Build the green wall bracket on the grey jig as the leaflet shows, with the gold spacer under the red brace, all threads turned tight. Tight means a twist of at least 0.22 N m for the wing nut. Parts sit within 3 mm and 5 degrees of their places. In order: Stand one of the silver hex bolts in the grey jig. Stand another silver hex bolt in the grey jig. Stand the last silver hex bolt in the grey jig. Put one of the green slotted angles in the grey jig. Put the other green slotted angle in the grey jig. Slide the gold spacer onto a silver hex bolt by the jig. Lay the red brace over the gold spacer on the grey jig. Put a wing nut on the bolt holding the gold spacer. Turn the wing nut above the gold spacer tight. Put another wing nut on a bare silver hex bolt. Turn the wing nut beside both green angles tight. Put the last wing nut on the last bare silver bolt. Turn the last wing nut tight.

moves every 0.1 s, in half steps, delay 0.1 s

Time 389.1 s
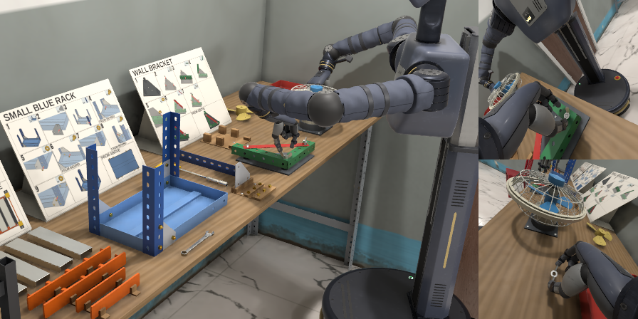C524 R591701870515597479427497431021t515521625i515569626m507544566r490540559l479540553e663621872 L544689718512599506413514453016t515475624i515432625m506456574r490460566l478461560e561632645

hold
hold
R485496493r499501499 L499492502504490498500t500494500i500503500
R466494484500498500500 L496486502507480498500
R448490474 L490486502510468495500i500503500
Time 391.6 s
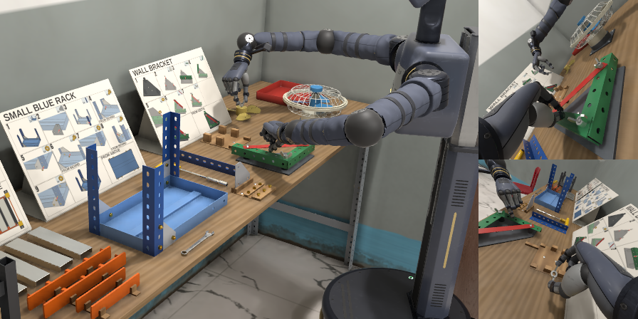C524 R509678790520596481442496418021t515521625i515569626m507545564r490542557l478541552e585633847 L533693725471586542515547413000t515458624i517447626m506456569r490460562l479460556e581634617

R513476377500494500500 Li501504499
R511478376499494502500e468490460 Lt501496499
R511482378e467488456
R511484378500496500500e463484448
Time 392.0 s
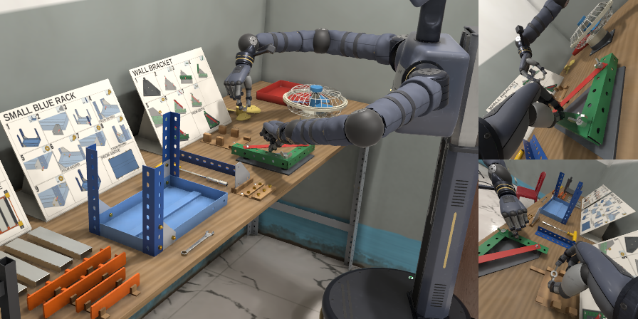C524 R511673764520596482446496416021t515521625i515569626m507545564r490542557l478541552e578630838 L533693725471586542515547413000t515458624i517446626m507456568r490459561l479460555e582634618

R512488381498496499500e463488442 Lt500496498
R510496390498496499500e465494439
R509508406500496500500e471500444
R508530436e483512462 Li500503499
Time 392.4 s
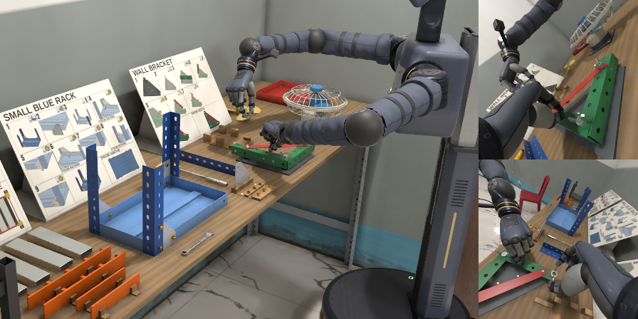C524 R513672741522596483449496414021t515521625i515569626m507545564r490542557l478541552e571629825 L533693725471586542515547413000t515458624i517447626m507456568r490459561l479460555e581634618

R504546464e491522477
R500550487e496524489
R501550496 L500500500
R502540501
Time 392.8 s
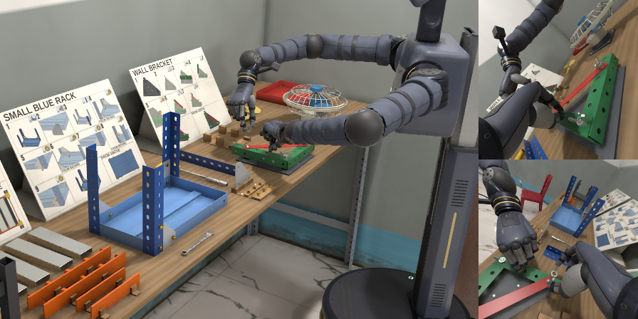C524 R514683736522596483449496414021t515521625i515569626m507545564r490542557l478541552e569634822 L534694725471586542515547413000t515458624i517446626m507456568r490459561l479460555e582634617

R500526500
hold
R502504501
hold
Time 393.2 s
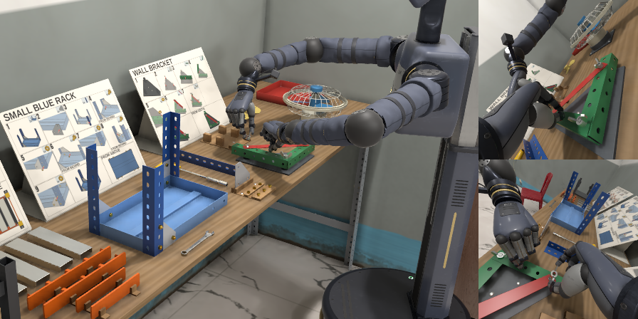C524 R514686736522596483449496414021t515521625i515569626m507545564r490542557l478541552e570636822 L533693725471586542515547413000t515458624i517446626m507456568r490459561l479460555e582634617

hold
R500504500
R500510500 L500502500
R500516500t502508499r500501500 L500504500
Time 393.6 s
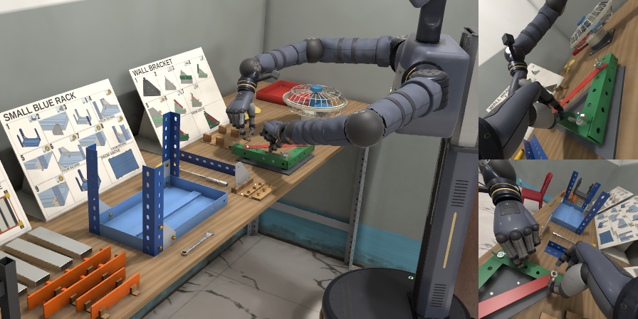C524 R514687736522596483449496414021t515521625i515569626m507545564r490542557l478541552e570636822 L533694725471586542515547413000t515458624i517446626m507456568r490459561l479460555e582635617

R500518500 L500504500
R500514500 L502504501
R500508500 L502506501
R500506500
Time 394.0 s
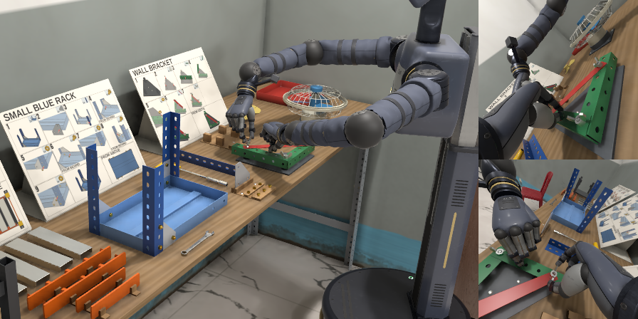C524 R514690736522596483449496414021t516521625i515569626m507545564r490542557l478541552e570638822 L533695725471586542515547413000t515458624i517446626m507456568r490459561l479460555e582635618

R500506500t500507499i501492498 L500504500
R500506500 L500504500t501497499
R500506500 Li501503499
R500504500 L500504500t501494497i501507497
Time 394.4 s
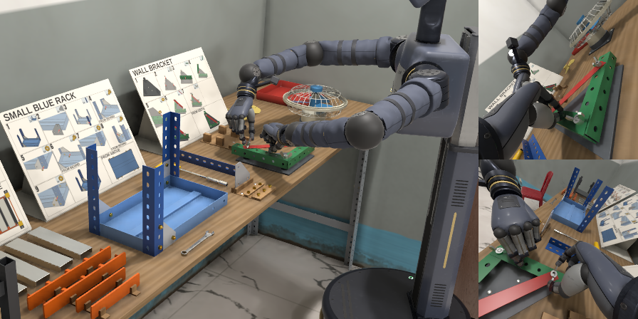C524 R514692736522596483449496414021t516520625i515569625m507545564r490542557l478541552e570639821 L534695725471586542515547413000t514457623i517446626m507456568r490459561l479460555e582636617

R500502500 Lt501490496i502510496m500500498r499499498l500500499
Lm500500497r499500497l500500498
Lt501499499i501502499m500500497r500500497
Rt500506499i501495499 Lr500499498
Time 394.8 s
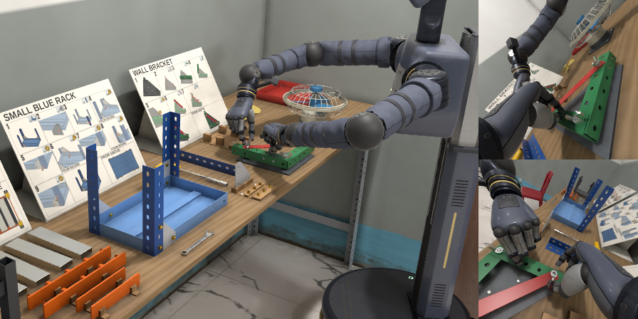C524 R514692736521596483449496414021t516520625i515569625m507545564r490542557l478541552e570639821 L534695725471586542515547413000t514456623i518446625m507456566r490459558l478460553e582636617

Rt500502500i500498500 Li500502499m500500501r500499500
Rt500499500i500501500 Lr500500501l500500501
Rt500498500i500502500 Lt502487495i502514494m500500502r500501502l500500502
Rt500496500i500503500 Lt504475487i505526486m500500501r500500501l500500501
Rt500495500i500504500 Lt504472485i505529484m500499497r500499498l500499498
Rt500496500i500506500m500499504r500498503l500499503 Lt503481490i503520490m500500497l501499498
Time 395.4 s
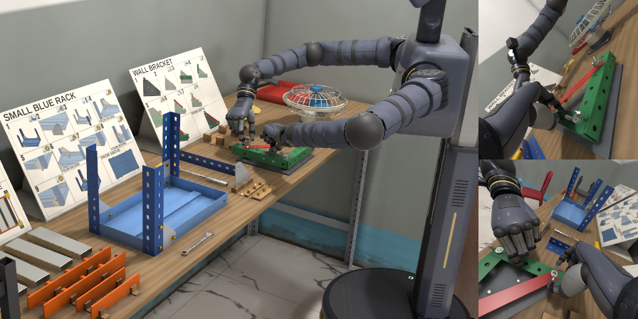C524 R514692736522596483449496414026t516518625i515572626m507545564r490542557l478541552e570639821 L534696725471586542515547413000t513455622i517447625m507456567r490459560l478460554e582636618

Rt500499500m500500506r500497504 Lt502508502i501497502m500500508r500502507l501502506
Rm499500506r500499507 Li501496503r500502508l501502507
Rm499500506r500500505l500500502 Lt502508501
R503500500500500503500 L500502500t502506501i501499501
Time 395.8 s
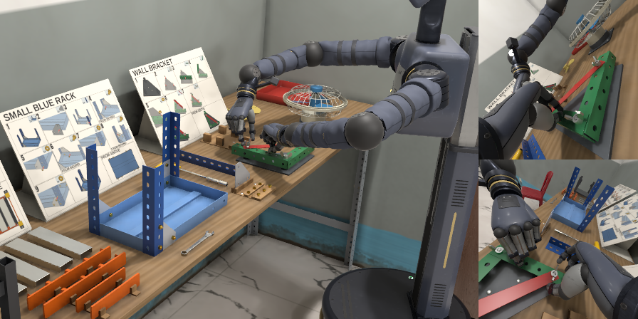C524 R514692736522596483449496414031t516515625i515578626m506544570r490540563l478540555e570639821 L533695725471586542515547413000t513458622i517444627m507456573r490460565l479461559e582636618

R512502495508500512500m500499503r500500502l500500502 L501510498t501506501i500502499
R524504494516500524500e501460517 L501518498t501510502
R531502503518500531500l501500502 L501522498t502497499i502516494m500501498r500500499l500500499
R531500513517500530500 L500522500t504486493i505526486m500500497r500500497l500500497
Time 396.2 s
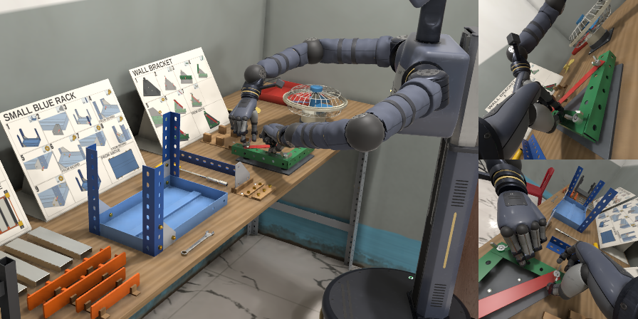C524 R517693735510599490449496414030t516516625i515578626m506543574r490540566l478540557e571633825 L533696725471586542515548413000t513457620i518447626m507456574r490460566l479461559e582638617

R507502511511498518500 Lt506478488i507533479m500500497l501500497
R479502506505496507500l500500501 Lt507478489i506532479m500500497r500500497
R460504516502496501500 Lt508478489i508531480m500500497r500500497l501499498
R461502530500496500500 Li507530481m500500497l500500498
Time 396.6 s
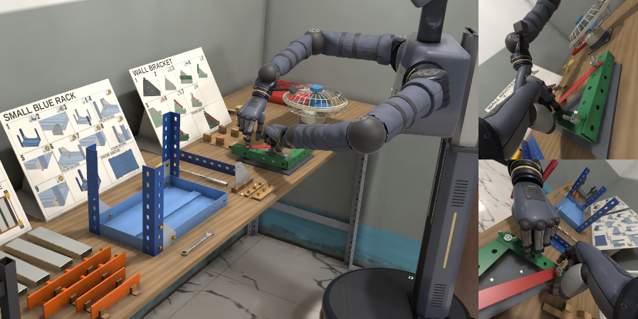C524 R517692738498600497451496413030t516516625i515578626m506543574r490540566l479540559e571631826 L534696726471586543515548413000t509454618i517453624m507456571r490460562l479461556e583639617

R481502547500496500500l500499501 Lt509479490m500500497r500500497l500500498
R508502552500496500500e522496542 Lm500500497r500500497l500500498
R531502537501496498500i499498500 Lm500500497l500499498
R546502513501496498500i499495500 Li507530481m500500497r500499498l500499498
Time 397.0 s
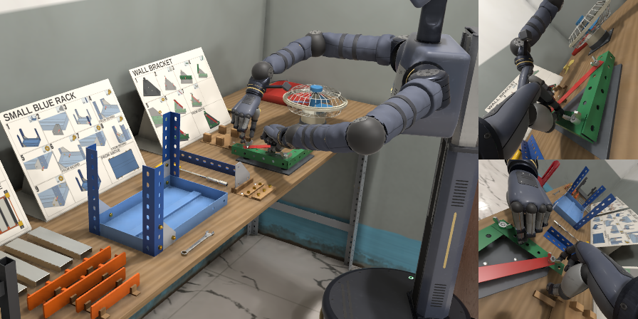C524 R515692747497600497454496411032t516516625i515582626m506543574r490540566l478539560e574631833 L534696726471585543515548414000t509450617i518455623m507456567r490460559l479460554e582639617

R544504482501494498500l501500500 Lt509486493i506525485m500500497r500499498l500499498
R531502458i501494500 Lt507494497i504517491m500500497r500499497l500499498
R503502444498494499500i502496499 Lt506501501i502509496m500500497l500499498
R475502450498494499500 Lt505509503i502500500m500499497r499499497l500499498
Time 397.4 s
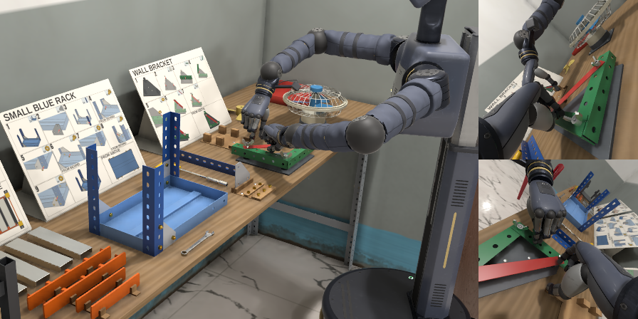C524 R523693743498600497456496410028t516516625i514575625m506543574r490540566l479539560e573631831 L534696726471586543515548414000t508450618i518456623m507456563r490459556l478459551e582639617

R452504473501494498500i501502500 L498520496t505510504i502497501r499499499l500499499
R445502500500494500500i500505501 Lt505508503m500500502r499499501l500500501
R454502529500496500500i499506501e501510498 Lm500501504r500500504l501501503
R474502549500496500500i499506500e510504519 Lt504499500i501506498m500501505r500500504l501501504
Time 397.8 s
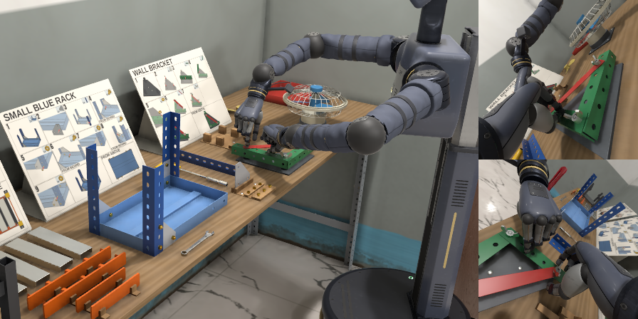C524 R515693738499600496461496408028t516516625i516575625m506543574r490540566l479539560e571634825 L533696725470585543515548414000t510457620i519451625m507455562r490458555l478458551e583639617

R503502555500496500500i499503500e519502537 Lt506486495i503520491m500500504r500500503l501501503
R529504546500496500500e525498548 Lt507475488i505531481m500500501r500500501l500500501
R546502520500496500500i499496500e520492538 L502520501497500497500t508475487i506531480m500499498r500499498l500500499
R547502490500496500500i500493500 Lt510477488l500499498
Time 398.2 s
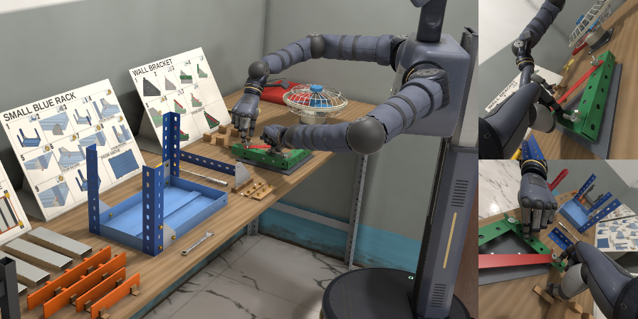C524 R517693748498600496463496407033t516516625i514584625m506543574r490540566l479539560e575633833 L534696726470585543515548414000t508450618i518455623m507456566r490458559l478459554e582639618

R532502459501494498500i501493500 Lt509483491i507527482m500499497
R511502444501494498500i502494500 Lt510482492i506525483r500499498l500499498
R483502446501494498500
R459504462500494500500i501502500 Lt510482491
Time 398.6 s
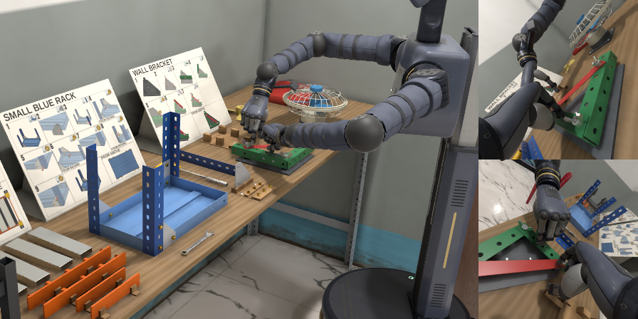C524 R522693741499600497466496406028t516516625i515573625m506543574r490540566l479539560e572633828 L533696726470586543515548414000t509448617i518458622m507455563r490457556l478458551e582639618

R446504493500494500500 Lt508493498i504514492m500499497r500499498l500499498
R449504523500496500500i500505501 Lt506500502i502507496
R470500545500496500500i499505501e507502514 Lt506503503i502504497r500499498l500499498
R494502553500496500500i499503500 Lt505511505i501497500m500500498
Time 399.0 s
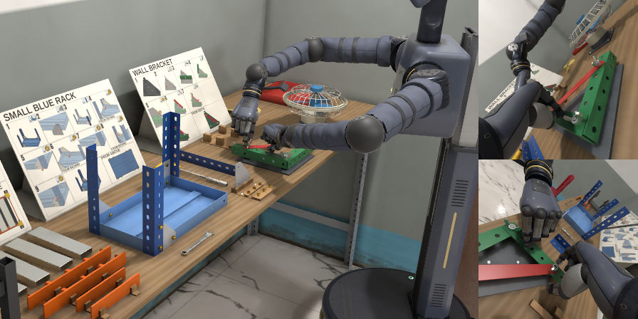C524 R513693741499600496471496404030t516516625i516578626m506543574r490540566l479539560e571636825 L534696726471586542515548414000t508448619i518455623m507453561r490456554l478457549e582639618

R522502545500496500500 Li502498500m500501502r500501502l501501502
R543504526500496500500i499497499 Lm500502504r500501504l501502504
R549502497501496498500i500494500 Li501499501m500502506r500502505l501502504
R542502470501494498500i501493500 Lt504508503m500501505l501502503
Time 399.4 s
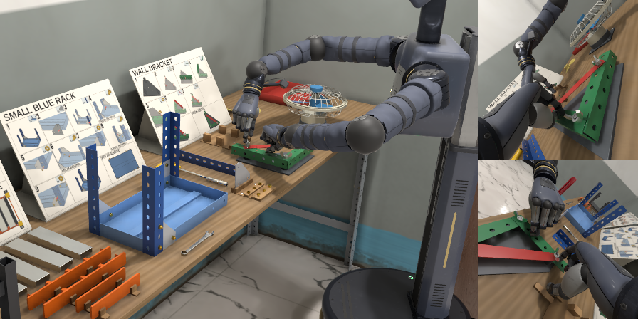C524 R518693748498600496473496404032t516516625i513583625m506543574r490540566l479539560e574636832 L533696725470586542515548414000t509451620i519453623m507455563r490457557l478458552e582639617

R519502450i502493500 Lr500501502l501501502
R491504445501494498500e475500452
R463504460500494500500i501501500e474506447 Lt503507502m500500501r500500501l500500501
R446502486500494500500e481510455 Li501498501
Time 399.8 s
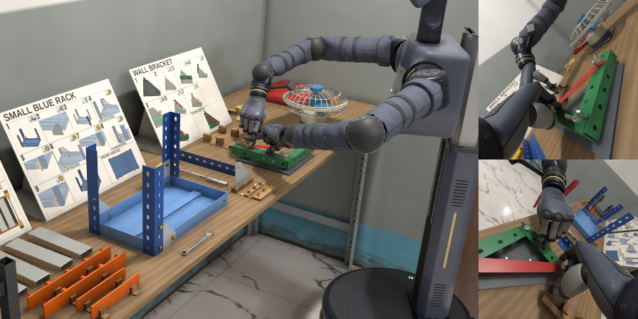C524 R519693739499600497477497403027t516516625i515572625m506543574r490540566l479539560e571636825 L533696725470586542515548414000t509452621i520453624m507456567r490458560l479460554e582639617

R450502518498494499500i500505501e491512477
R464502543500496500500i499505501e500508500
R492502553500496500500i499503500e514500530 Lt504499500i501505498m500501501r500500501
R517502551500496500500 Lt506486494i503518491
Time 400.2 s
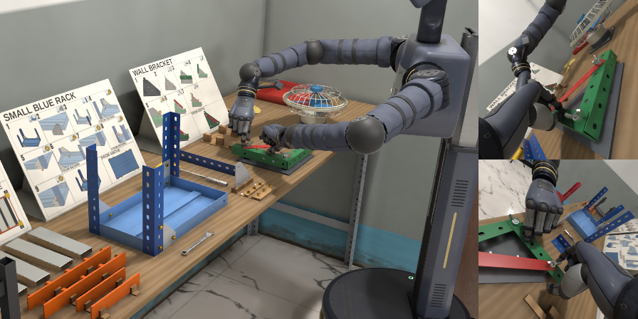C524 R511693743499600496481496402031t516516625i516580626m506543574r490540566l479539560e571638824 L533696725470586542515548414000t510455621i521452624m507456568r490458560l478460554e583639617

R541502529500496500500 Lt507474486i504530482m500500499r500500499l500500499
R550502503500496500500i500494500 Lt507475486i505530481m500500497r499500497l500499498
R542502472501494498500i501494500 Lt510477488
R523504451501494498500i502494500 Lt509482490i507525483m500500497r500499497l501499498
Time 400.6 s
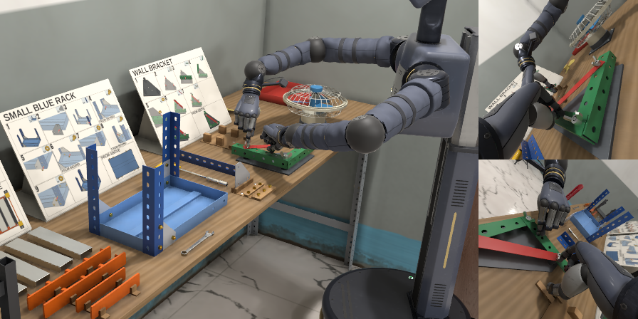C524 R519693748499600496483496402030t516516625i514579625m506543574r490540566l479539560e574637830 L533696726471586542515548414000t509447617i518458622m507456567r490458559l478459553e582639618

R495502444501494498500 Li506524484m500500497r500499498l500499498
R471502454501494498500 Lm500500497
R457502479500494500500i500504501 L501522493t509485493i506522486m500500497r500499498l500499499
R457502501500494500500i500505501 Lt507492498i504515491r500499498l500499498
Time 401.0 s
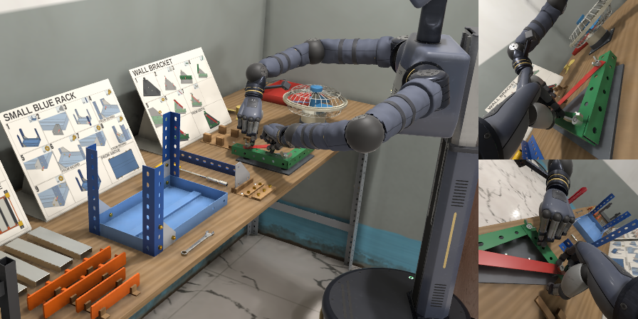C524 R517693739500600497488497401027t516516625i516573625m506543574r490540566l479539560e570639821 L533696726471586542515548414000t509447617i518458622m506455564r490457556l478458551e582638618

R467502514500496500500i499505501 Lt506500502i503508495m500499497r500499498
R480502517500496500500i499503500e498498496 Lt506508505i502499499r500499498l500499498
R496500505500496500500e500494500 Lt505511505i502496500m500500498r500499500l500501500
R509494489497496500500e500494503 Lm500501502r500501502l501501503
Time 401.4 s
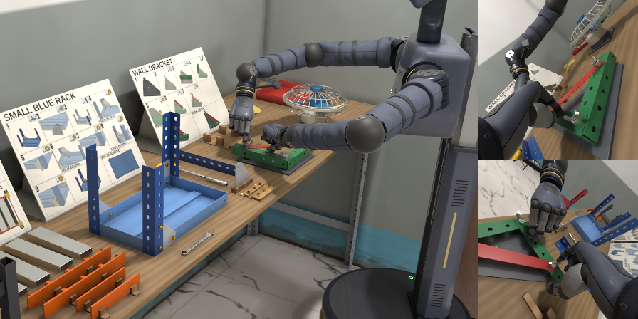C524 R512693741500600496492496400031t516516625i516580626m506543574r490540566l479539560e569639819 L533696726471586542515548414000t508449620i518455623m506454562r490456554l478457549e582639617

R514482478489496501500i499499499 Lm500502504r500502504l501502504
R511474481480496502500i500499500 Li501499501m500502505r500502504l501502504
R505482491484498500500i500499500 Lt503508503m500501504r500501503
R501494498 Li501499501l501501502
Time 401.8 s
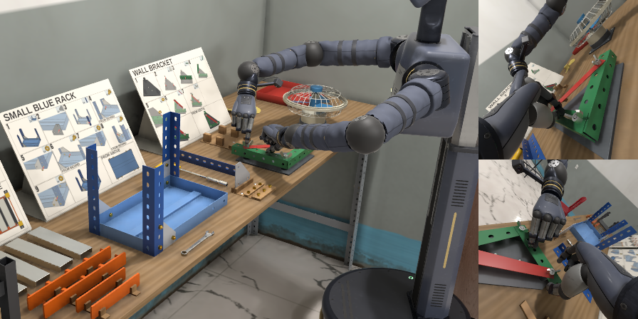C524 R515689737499599487495487401030t516516625i515579625m506543574r490540566l479539560e570640821 L533696725470586542515548414000t509452621i520453623m506456566r490458558l478459553e582639617

Lr500500501
R498502496500500500500 Lm500500501r500500501
R498502499t500505500i500495500 Lt504499499i501506498l500500501
Lt506486493i503519491
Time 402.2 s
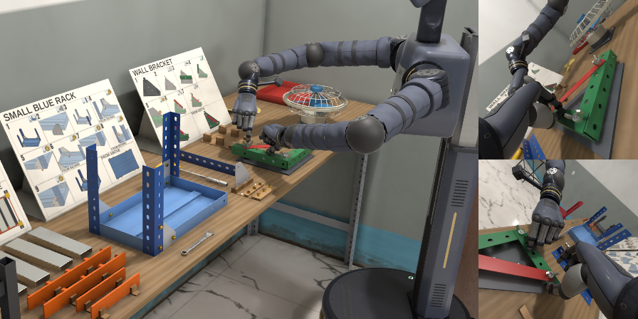C524 R515689736499599486495486401030t516516625i515578626m506543574r490540566l479539560e570640821 L533696725470586542515548414000t509454622i521452623m506456568r490458560l479460554e582639617

Rt499505500i500494500 Lt508475485i504529482m500500498r500500499l500499499
Rt499504499i500495499 Li504528482m500500497r500499497l500499498
R496502499t500514497i501486497m500500498r500500498l500501498 Lt510479488i507526483
Rt500501500i500499500m500500501r500500501l500501500 Lt509482490m500500497r499499497l500499498
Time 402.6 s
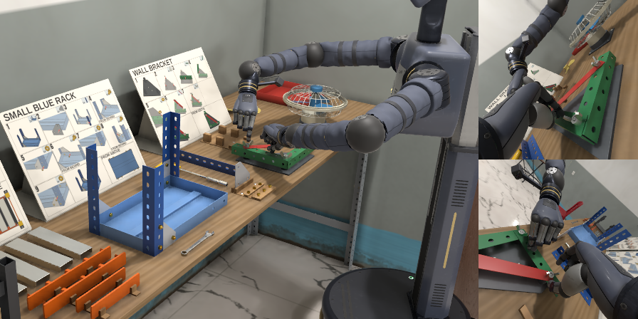C524 R515689737499599486494486401020t515522624i515571625m506543574r490540566l479539560e570640821 L534696726471586542515548414000t509447617i518458622m506456566r490458558l478459553e582638618

R497500503m500500501r500500501l500500501 Li506524484m500500497l500499498
R497498534511500499500r500500501l500499501
R495496564521500500500 Lt509485493i506522486m500500497r500499498l500499498
R494500550517500499500 Lt507492498i504514491r500499498
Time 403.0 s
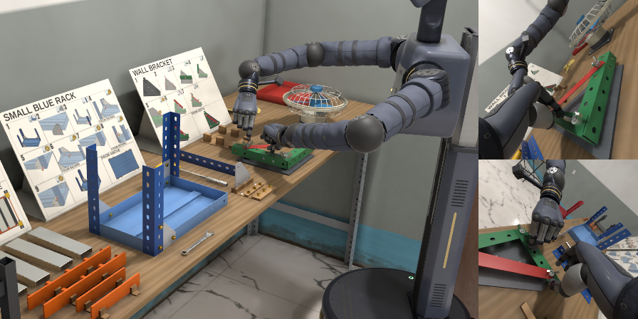C524 R515688742499600491494491401019t515523625i515571625m506543574r490540566l479539560e571638824 L534696726471586543515548414000t509447618i518458622m506455564r490457556l478458551e582638618

R497508519 Lt506500502i502507496m500499497r500499498l500499498
R497518500 Lt505507504i501498500r500499498l500499498
R498522499 Lt505511505i501495502m500500499r500499500l501500500
R501522498 Li502496501m500501502r500501503l501501502
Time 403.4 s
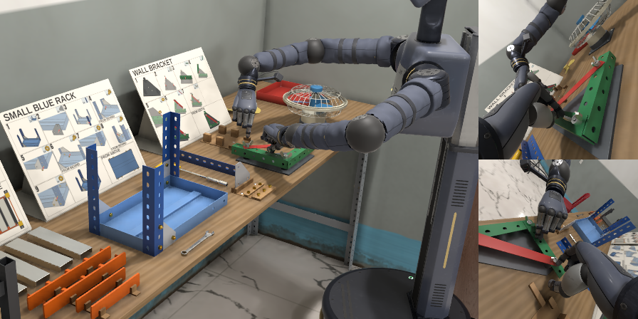C524 R515690746500600496495496400020t515522625i515571625m506543574r490540566l479539560e571638825 L534696726471586542515548414000t508450620i518456622m506454561r490456554l477457549e582638617

R506520500 Lt505508503m500502504r500502504l501502504
R514512499e504494511 Lt504507502i501498501m500501505r500502504l501502504
R522504493e505494512 Li501498501m500501504r500501503
R522500477e500496503 Ll501501502
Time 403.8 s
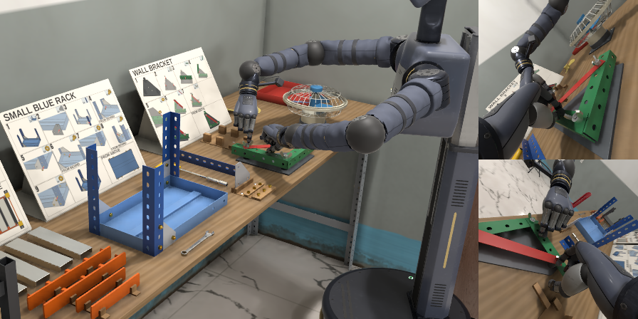C524 R517693746500600496495496400020t515522625i515571625m506543574r490540566l479539560e572638826 L533696725471586542515548414000t509453621i520454623m506456565r490458558l478459553e582638617

R517504459e495498488 Lt503506502m500500502
R496504449i499503500 Lm500500501r500500501
R472502455
R454502480i499505501 Lt502506502
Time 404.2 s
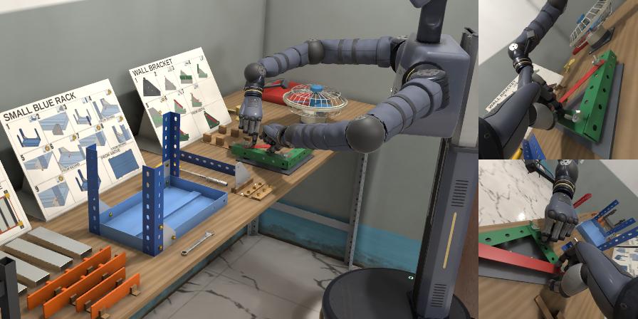C524 R519693739500600496495496400018t515522625i516568625m506543574r490540566l479539560e570638823 L533696725470586542515548414000t509454621i520454623m506456568r490458560l479460554e582638617

R448502506 Li501498501
R460502532i499504501 Li501498501
R478502547i499501500 Lt504492497i502509496m500500501l500500501
R507502551 Lt506480490i504523488m500500499l500499500
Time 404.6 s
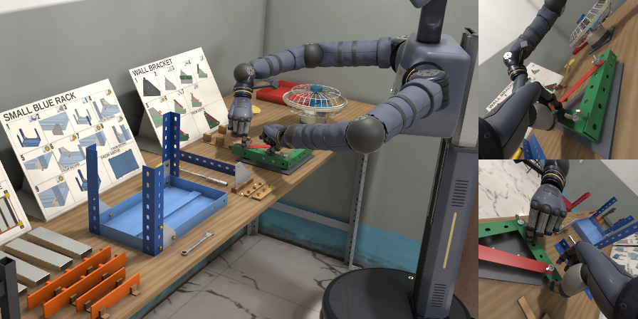C524 R510693740500600496495496400023t515522625i514577626m506543574r490540566l479539560e568640817 L533696725470586542515548414000t509455621i521453623m506456568r490458560l479460554e582638617

R530502542i501497499e520492554 Lt507474485i502528483m500500498r500500498l500499498
R544502516i501497500 Lt505481489i500523486m500500497
R544502488 Li505522485m500500497r500499497
R531504463i500498500 Li506521486m500500497l500499498
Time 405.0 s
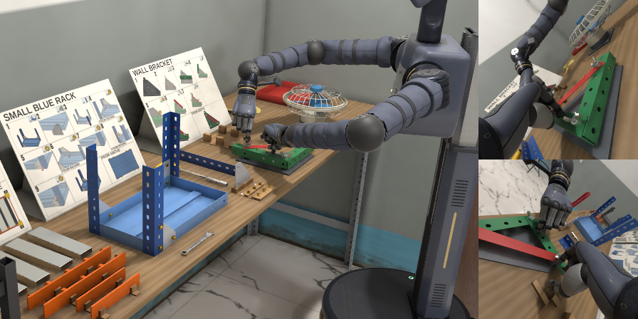C524 R517693747499600496494496400020t515522625i515572626m506543574r490540566l479539560e572639827 L534696726471586542515548413000t509445617i519461620m506455566r490458559l478459553e582638618

R513504451 Lt509484491m500500497r500499498
R485504453 Li505521486
R463504463i499503500 Lt508487494i505518488m500500497r499499498l500499498
R455502485i499504500 Lt507494499i504511493r499499498
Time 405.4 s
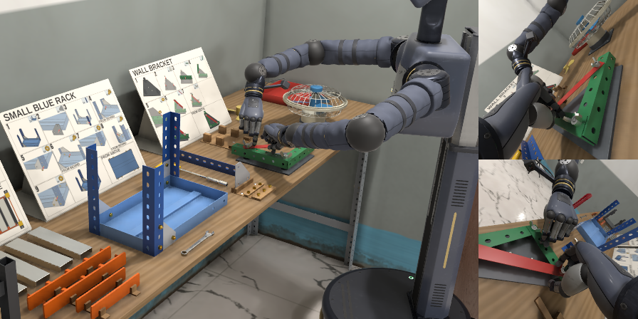C524 R519693738500600496495496400019t515522625i516569625m506543574r490540566l479539560e569639820 L534696726471586542515548413000t509446617i519460621m506454564r490457556l478458551e582638618

R458502503 Lt506501503i502504496m500499497r500499498l500499498
R469502515i499504500 Lt505508506i501496500r500499498l500499498
R481502516 Lt504511506i501493502m500500499r500500499l500501500
R497500503 Lm500502502r500501502l501502503
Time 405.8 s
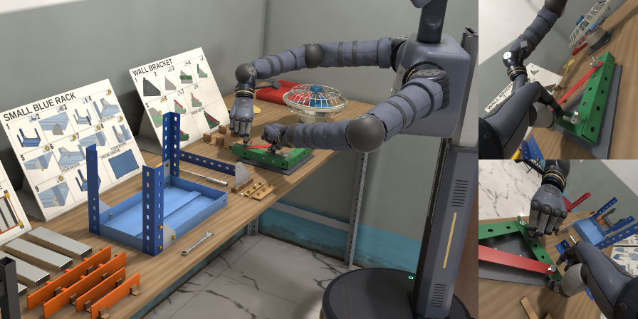C524 R512693739500600496495496400021t515522625i515574625m506543574r490540566l479539560e568640817 L534696726471586542515548413000t508449620i519458620m506453561r490456554l477457549e582638617

R512494489i499498500 Lt504509503i501495502m500502504r500502504l501502504
R514484486489500501500i500498500e506496518 Li501496502m500502505r500502505l501501504
R512476492479500500500i500498500 Li501496502l501501503
R506482500483500501500 Li501496502m500501503
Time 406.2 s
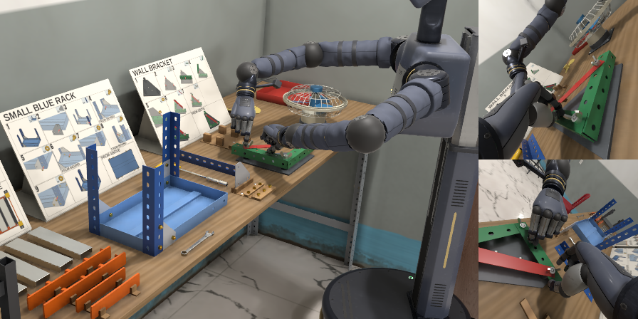C524 R514691737499600491495491401021t515522625i515573625m506543574r490540566l479539560e569640820 L534696725471586542515548413000t509453622i520456621m506456566r490458559l478459553e582638617

Ri500498500 Lt504500500i501502500r500500502
R497502497498500499500 Lt506487493i503514494r500500501
Lt508475486i504524486m500499499r500500499l500500499
Lt508477486i505524485m500500497r500499497l500499498
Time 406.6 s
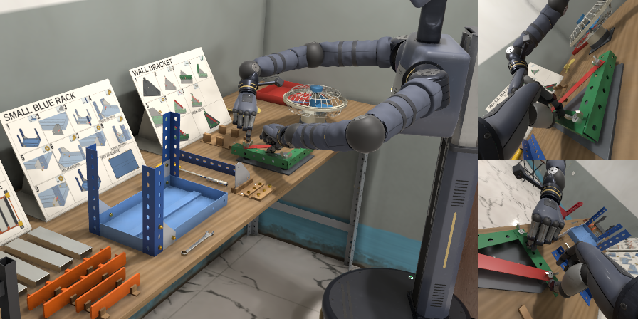C524 R515689736499599486495486401020t515522625i515572625m506543574r490540566l479539560e570640821 L534696725471586542515548413000t508450620i519458621m506456568r490459560l479460554e582638617

Lt509480488
Lt509482490m500500497r500499498l500499498
R497504497 Li505521486r500499498
R495504496 Lm500500497
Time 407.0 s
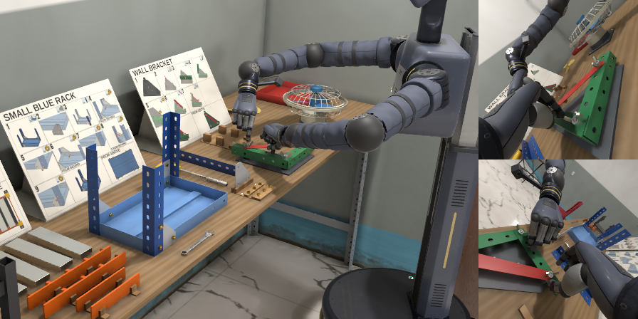C524 R515689737499599486495486401020t515522625i515572625m506543574r490540566l479539560e570641821 L534696726471586542515548413000t509447618i519461620m506455565r490458557l478459552e582638618

Lt509484492i505519488m500500497r500499498l500499499
Lt507491497i504512492r500499498l500499498
Lt506499501i502504496m500499497r499499498
Lt505506505i501496500r499499498l500499498
